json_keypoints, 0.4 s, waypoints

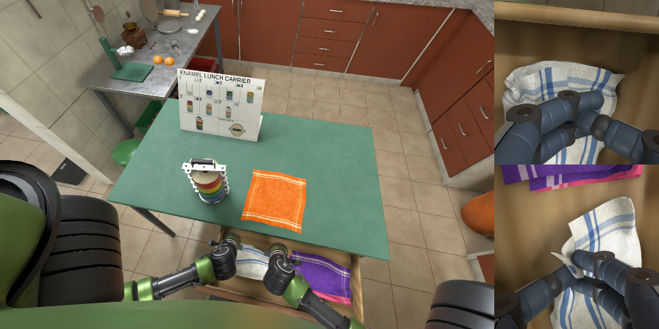R 231 -67 767, 0 0 -100, -100 0 0, 0, tips 0 -6 144, 12 4 146, -12 2 145. L 232 103 758, 0 0 -100, 100 0 0, 0, tips 0 2 133, 12 13 138, -12 12 138. Base. Camera 98 14 1670, 52 11 -85, 21 -98 0
{"right": {"points": [230.4, -67.3, 886.9, 240.7, -67.5, 767.0, 220.7, -67.4, 766.9], "thumb": [0.0, -6.3, 143.7], "index": [11.5, 3.9, 145.9], "middle": [-11.5, 1.8, 145.3]}, "left": {"points": [232.2, 102.1, 878.0, 242.1, 102.5, 758.0, 222.1, 102.6, 758.0], "thumb": [0.0, 1.6, 133.4], "index": [11.5, 12.6, 138.3], "middle": [-11.5, 12.4, 138.1]}, "base": [0.0, 0.0, 0.000]}

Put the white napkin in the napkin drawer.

{"right": {"points": [230.4, -67.3, 886.9, 240.9, -67.5, 766.9, 220.4, -67.5, 766.9], "thumb": [0.0, 26.5, 119.9], "index": [11.5, -23.7, 128.1], "middle": [-11.5, -24.6, 127.8]}, "left": {"points": [232.7, 100.3, 867.8, 254.7, 100.6, 747.6, 209.3, 100.8, 747.9], "thumb": [0.0, 24.0, 139.2], "index": [11.5, -16.7, 149.6], "middle": [-11.5, -18.1, 149.6]}}
